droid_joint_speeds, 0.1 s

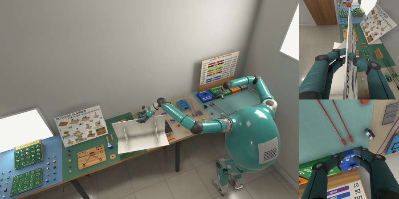R joints 115 53 -74 113 78 -80 9, 510 -28 935, 36 13 -92, 14 97 19, 17, tips 0 -18 145, 12 17 147, -12 17 147. L joints 81 134 -54 72 -103 73 -40, 288 849 1216, 16 77 -62, 98 -19 2, 0, tips 0 6 144, 12 -10 145, -12 -5 146. Torso joints 398. Base. Camera -727 1025 2305, 73 -20 -66, -33 -94 -8

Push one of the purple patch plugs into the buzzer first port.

[0.00, 0.00, 0.00, 0.00, 0.00, 0.00, 0.00, 0.86, 0.000, 0.000, 0.000, 0.000, 0.000, 0.000, 0.000, 0.000, 0.000, 0.00, 0.00, 0.00, 0.00, 0.00, 0.00, 0.00, 1.00, 0.000, 0.000, 0.000, 0.000, 0.000, 0.000, 0.000, 0.000, 0.000, 0.000, 0.000, 0.000, 0.00]
